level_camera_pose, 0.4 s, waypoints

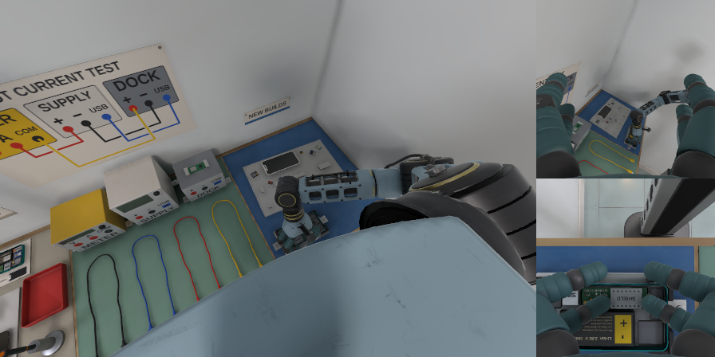R 110 682 143, 26 86 -44, -87 1 -49, 29, tips 19 -23 109, 19 23 109, -19 23 109, -19 -23 109. L -452 68 114, 73 7 68, 65 -40 -65, 112, tips 19 66 131, 19 -66 131, -19 -66 131, -19 66 131. Base. Head -28 60. Camera 719, 0 87 50, 100 0 0
R528671286526586456413501451029t500500500i500500500m500500500r500500500 L387517278573507568565460435112t500500500i500500500m500500500r500500500 B500500500 E500500

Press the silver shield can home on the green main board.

R528668286526586456413501451029i500500501
